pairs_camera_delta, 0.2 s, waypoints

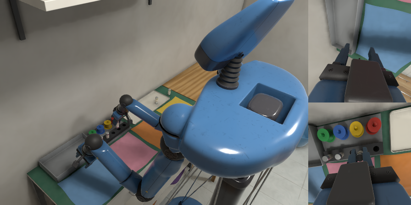R -235 122 1507, -36 58 73, 61 -44 65, 21. L -354 288 1207, -42 53 74, 67 73 -14, 60. Base. Camera 1113, 7 -80 -60

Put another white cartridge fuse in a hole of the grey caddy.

R: position x=-19 y=+22 z=-13 rotation rx=+0.1 ry=-0.4 rz=-0.1 grip=-7 | L: position x=+0 y=+0 z=+0 | base forward=+0 left=+0 turn_left=+0.0
